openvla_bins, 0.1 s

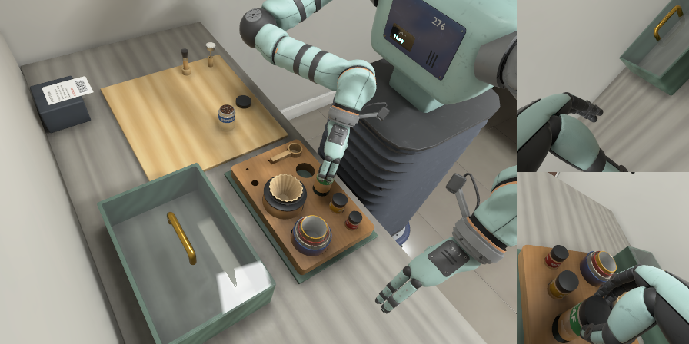R 160 -4 843, -9 61 79, -39 70 -59, 33, tips 12 16 104, 20 61 105, 4 62 105. L 225 172 560, -8 61 79, 85 -38 37, 81, tips 13 10 103, 18 -89 104, 3 -89 105. Base. Camera 1529, 8 -61 -79

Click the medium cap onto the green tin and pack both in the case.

128 128 128 128 128 128 56 128 128 128 128 128 128 128 128 128 128 128 128 128 128 128 255 128 128 128 128 128 128 128 128 128 128 128 128
